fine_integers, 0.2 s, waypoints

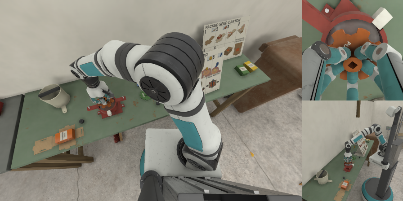R 340 470 984, 0 0 -100, -13 99 0, 21, tips 0 -18 145, 17 -5 146, 11 15 145, -12 16 146, -18 -6 146. Base. Camera 7 191 1581, 48 1 -88, 2 -100 0
33983,47022,98418,2027,-31302,-9,2127,0,-1767,14540,1693,-523,14590,1099,1534,14538,-1161,1551,14569,-1772,-575,14557,0,0,0

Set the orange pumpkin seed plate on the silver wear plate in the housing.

33699,46796,98159,2170,-31372,11,654,0,436,13137,-1552,465,12047,-990,-1076,12138,1127,-1158,11971,1473,415,12112,0,-1,0
